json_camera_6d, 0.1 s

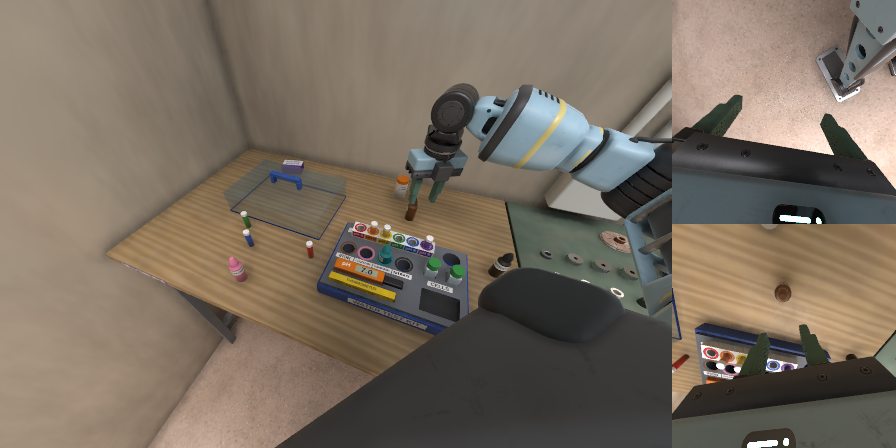R 216 -66 559, -1 70 71, 99 -8 9, 42. L -193 880 423, -14 44 89, 96 28 1, 110. Base. Camera 1268, 0 -70 -71
{"right": {"position": [0.216, -0.066, 0.559], "rotation": [-0.117, -0.706, 0.698, 0.993, -0.076, 0.089], "gripper": 0.042}, "left": {"position": [-0.193, 0.880, 0.423], "rotation": [0.245, -0.851, 0.465, 0.959, 0.282, 0.010], "gripper": 0.110}, "base": [0.000, 0.000, 0.000]}

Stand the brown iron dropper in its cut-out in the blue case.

{"right": {"position": [0.219, -0.087, 0.590], "rotation": [-0.031, -0.717, 0.696, 0.999, -0.015, 0.029], "gripper": 0.042}, "left": {"position": [-0.193, 0.880, 0.423], "rotation": [0.245, -0.851, 0.465, 0.959, 0.282, 0.011], "gripper": 0.110}, "base": [0.000, 0.000, 0.000]}
